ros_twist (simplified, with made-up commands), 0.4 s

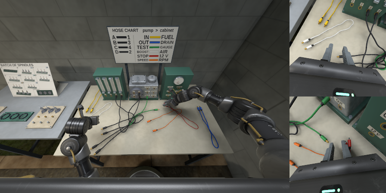R 635 -174 62, 31 49 -82, 84 -53 0, 24. L 452 342 139, 62 18 -77, 18 -98 -8, 31. Base. Head 0 48. Camera 129 0 718, 67 0 -74, 0 -100 0

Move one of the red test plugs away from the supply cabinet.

right_twist: {linear: {x: 0.074, y: -0.040, z: 0.000}, angular: {x: 0.00, y: -0.01, z: -0.27}}
right_gripper: {position: 0.021}
left_twist: {linear: {x: 0.000, y: 0.000, z: 0.000}, angular: {x: 0.00, y: 0.00, z: 0.00}}
left_gripper: {position: 0.031}
cmd_vel: {linear: {x: 0.000, y: 0.000}, angular: {z: 0.000}}
head: {pan: 0.00, tilt: 0.00}
